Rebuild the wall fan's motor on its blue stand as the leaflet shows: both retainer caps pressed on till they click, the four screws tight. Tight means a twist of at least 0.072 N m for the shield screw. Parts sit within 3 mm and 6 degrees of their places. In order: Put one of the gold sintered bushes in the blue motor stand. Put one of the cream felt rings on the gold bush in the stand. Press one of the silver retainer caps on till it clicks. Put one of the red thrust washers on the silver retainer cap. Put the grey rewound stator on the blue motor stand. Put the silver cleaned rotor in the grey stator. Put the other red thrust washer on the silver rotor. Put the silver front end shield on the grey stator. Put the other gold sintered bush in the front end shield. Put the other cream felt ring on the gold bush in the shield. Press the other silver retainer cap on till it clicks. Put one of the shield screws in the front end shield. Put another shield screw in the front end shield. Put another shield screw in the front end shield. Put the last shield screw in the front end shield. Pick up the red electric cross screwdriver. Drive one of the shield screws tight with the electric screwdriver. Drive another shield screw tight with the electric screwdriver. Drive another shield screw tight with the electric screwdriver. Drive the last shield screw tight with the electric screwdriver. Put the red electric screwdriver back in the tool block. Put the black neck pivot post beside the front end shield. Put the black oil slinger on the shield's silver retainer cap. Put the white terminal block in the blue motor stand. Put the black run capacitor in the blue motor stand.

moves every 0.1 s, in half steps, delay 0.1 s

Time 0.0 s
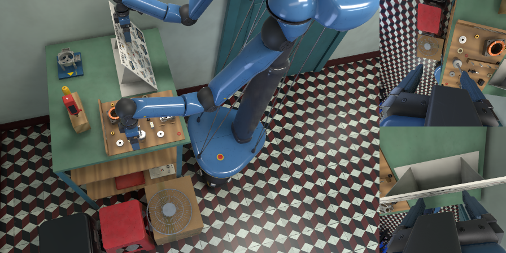C563 R439785528500600500475500597094e515750525 L459785383500600500475500597094e534744405

hold
R520510503500506500500
R549528508500514502460
R575540513500520502460
R587540514499528504460
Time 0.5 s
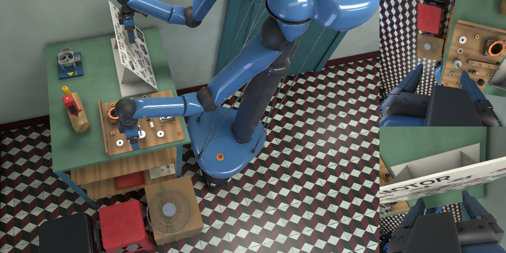C563 R448791529499600500484500599094e525754526 L459785383500600500475500597094e534744405

R594538513499534504500
R594536513500536502500 L502498500
R594534511501536502460
R594534511501536502460
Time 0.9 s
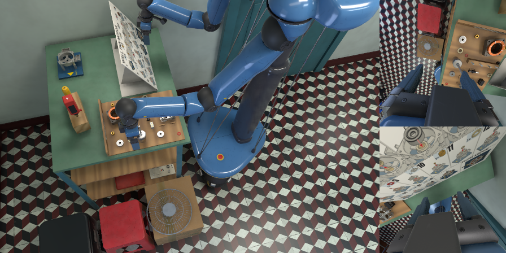C563 R469799532496600501511500599056e548759525 L459785383500600500475500597094e534744405

R595534509501534502500
R595532509501530502500
R584528509500524502500
R566522507500516502500
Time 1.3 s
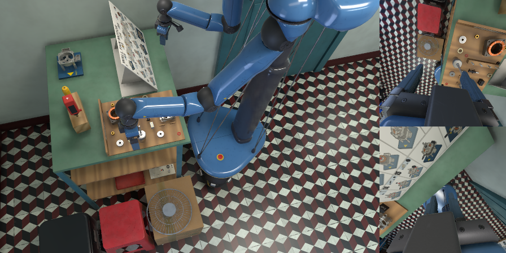C563 R487805534494600502532500595030e566759523 L459785383500600500475500597094e534744405

R540514504
R516506502
hold
hold
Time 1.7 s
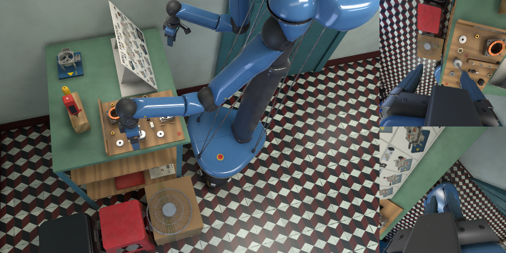C563 R494807535494600502536500593030e576757520 L459785383500600500475500597094e534744405

hold
B500499502
B499498509
B498496517
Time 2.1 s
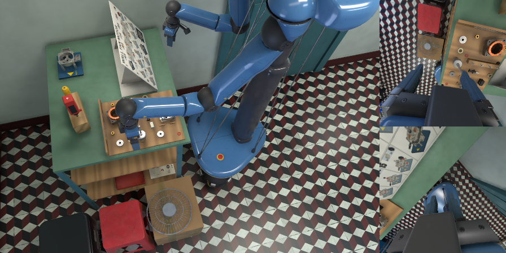C563 R494807534494600502535500594030e576757521 L460785382500600500474500596094e535744405

B497494526
B496492534
B495490541
B494488548
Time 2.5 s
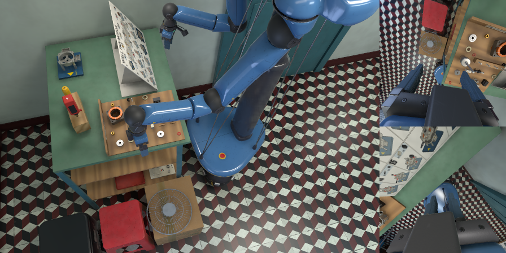C563 R489807528494600501525500597030e572757523 L471785374500600500464500593094e543744404

B493486556
B493485562
B493484567
B492483571
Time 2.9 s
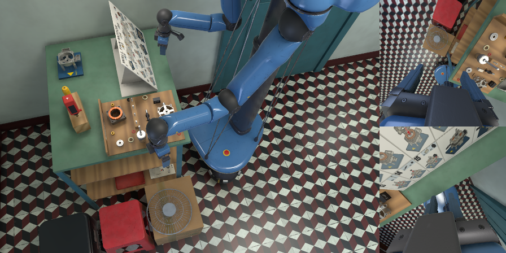C563 R483807518494600500510500600030e567757526 L490785362500600500450500586094e554744404

B491482575
B491481578
B492480580
B491480581
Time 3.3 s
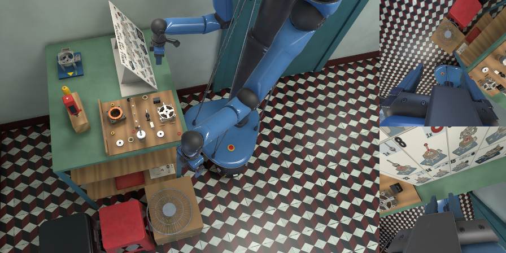C563 R477807499494600499483500599030e555757529 L525785351500600500429500570094e578744408

B491481580
B491481579
B492481578
B492482575
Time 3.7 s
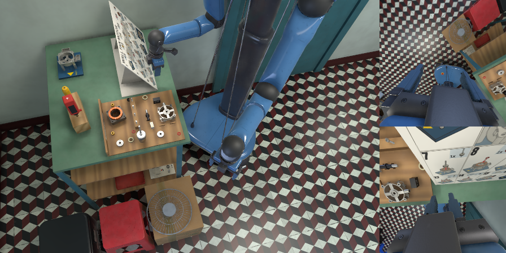C563 R476807483494600497462500593030e547757529 L555785348500600500415500553094e592744414

B492483571
B492483567
B493485561
B494487555
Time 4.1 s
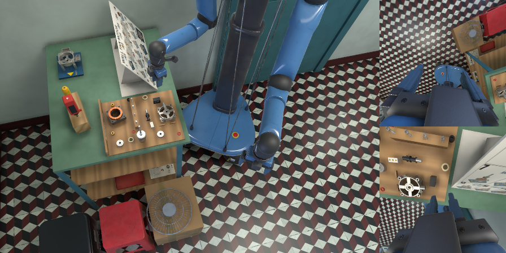C563 R479807466495600496442500581030e536757526 L587785353500600500405500532094e609744428

B494488549
B495490542
B496492534
B497494526
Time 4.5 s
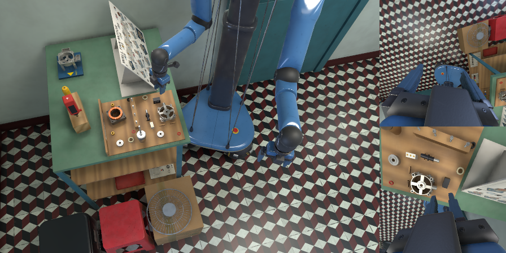C563 R482807456495600495431500573030e531757524 L604785359500600500402500519094e616744436

B498496517
B499498508
hold
hold
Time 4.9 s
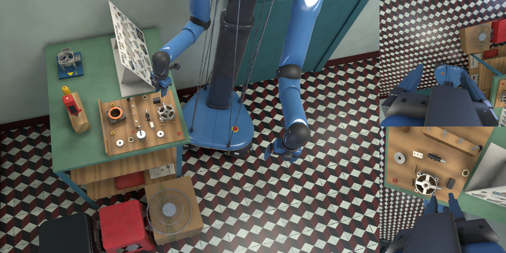C563 R483807454496600495429500570030e529757523 L608785361500600500401500516094e618744438

hold
hold
hold
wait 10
R494498499500502500500
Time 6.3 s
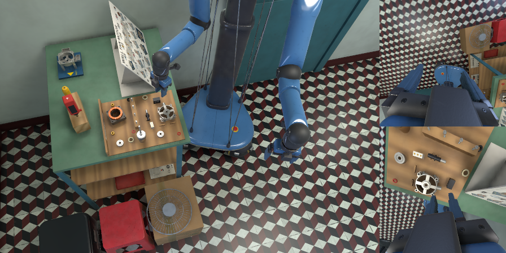C563 R483807454496600495429500570030e530757523 L608785361500600500401500516094e618744438

R466494489498518502500
R436488480498536502500
R416486473497552505500
R408486473497562507500
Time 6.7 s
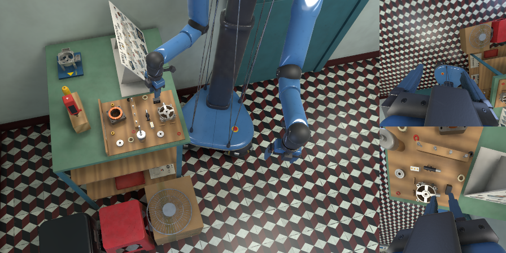C563 R471805450492600495449500586030e525759515 L608785361500600500401500516094e618744438

R409488477497566507500
R412490482499566508500
R417494488499568508500
R418500493499568508500
